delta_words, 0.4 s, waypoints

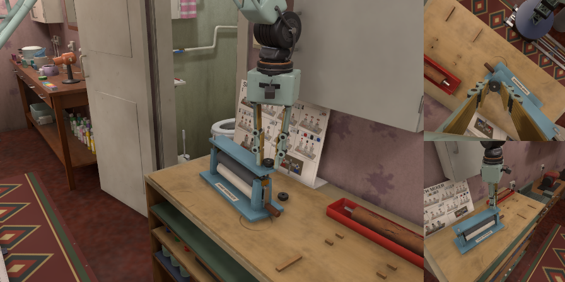R 157 408 864, 0 100 0, -91 0 41, 36. Base. Camera 591, 0 38 92, 100 0 0

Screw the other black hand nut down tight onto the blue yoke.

R up 10 tipaway 0 open 12 B500500500
